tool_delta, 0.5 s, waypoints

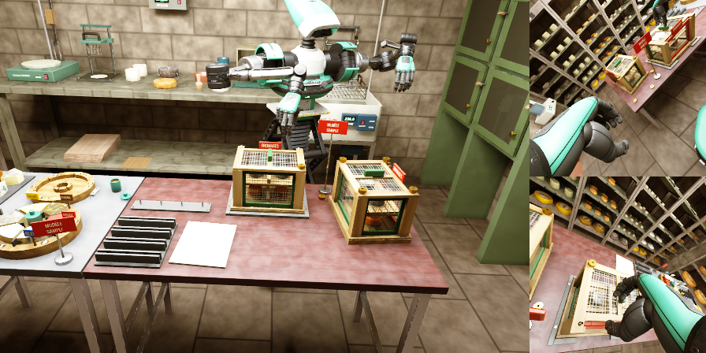R 116 485 1304, 0 100 0, -43 0 -90, 44, tips 15 18 124, 24 76 125, 6 76 126, -10 40 66, -21 39 59. L 612 382 1614, 0 100 0, 25 0 97, 32, tips 15 -24 124, 21 -70 125, 4 -70 125, -13 -71 122, -28 -73 109. Base. Camera 766, 2 47 88, 100 -3 0

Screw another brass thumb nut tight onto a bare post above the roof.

R499502501500500500501t500500500i500500500m500500500r500500500l499500500 L501498499500500500500t500501500i500499500m500500500r500500500l500501500 B492558440
